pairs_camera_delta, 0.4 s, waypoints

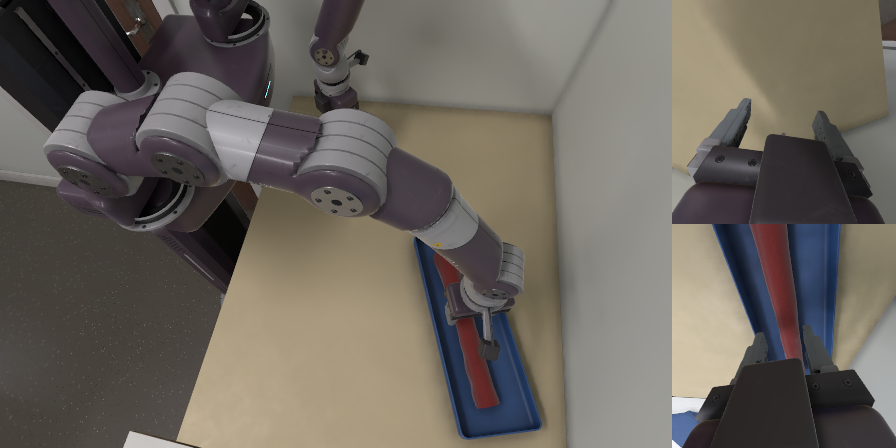R 242 166 727, 11 46 88, 99 -16 -4, 52. L 11 -232 931, 11 46 88, -61 -67 42, 90. Base. Camera 826, -11 -46 -88

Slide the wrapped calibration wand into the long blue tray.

R: position x=-113 y=+31 z=-54 rotation rx=+0.0 ry=-0.4 rz=+0.0 | L: position x=+0 y=+0 z=+0
